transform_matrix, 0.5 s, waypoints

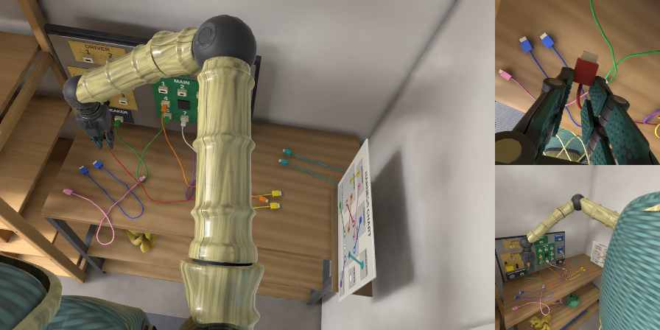R 762 11 972, 5 -1 -100, -15 -99 1, 21. Camera 33 -214 1954, 49 -17 -85, -21 -98 8
matrix: 0.988 -0.150 0.047 0.762 -0.149 -0.989 -0.014 0.011 0.049 0.007 -0.999 0.972; gripper: 0.021

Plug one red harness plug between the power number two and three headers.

matrix: 0.941 -0.333 0.061 0.868 -0.332 -0.943 -0.020 -0.021 0.064 -0.002 -0.998 0.962; gripper: 0.000
